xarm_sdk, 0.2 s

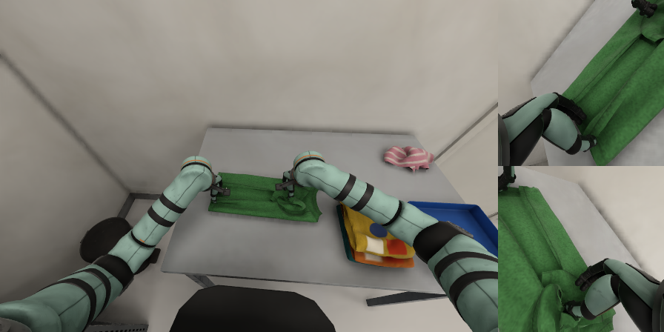R 480 -97 36, -22 -4 -97, 96 18 -22, 28, tips 13 19 105, 18 60 105, 4 60 105. L 451 150 27, -23 2 -97, -97 5 23, 29, tips 13 -19 104, 17 -60 105, 4 -60 105. Base. Camera 125 7 592, 64 6 -77, 8 -100 -1
right.set_servo_cartesian([479.9, -97.3, 35.8, -167.1, -0.1, 100.5])
right.set_gripper_position(295)
right.move_thumb(12.5, 19.1, 104.5)
right.move_index(17.6, 59.6, 105.1)
right.move_middle(3.5, 59.7, 104.9)
left.set_servo_cartesian([451.3, 150.2, 26.8, 166.7, 0.6, -93.3])
left.set_gripper_position(308)
left.move_thumb(12.8, -18.5, 104.4)
left.move_index(17.5, -60.5, 104.9)
left.move_middle(3.9, -60.2, 105.4)
base.move(0.0, 0.0, 0.0)

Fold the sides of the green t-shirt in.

right.set_servo_cartesian([490.4, -98.5, 35.1, -173.6, 0.1, 100.5])
right.set_gripper_position(301)
right.move_thumb(12.5, 18.5, 104.6)
right.move_index(17.6, 59.7, 105.1)
right.move_middle(3.6, 59.9, 104.8)
left.set_servo_cartesian([459.7, 149.5, 26.1, 173.2, 0.5, -93.2])
left.set_gripper_position(322)
left.move_thumb(12.6, -18.1, 104.3)
left.move_index(17.3, -60.8, 104.7)
left.move_middle(4.0, -60.5, 105.3)
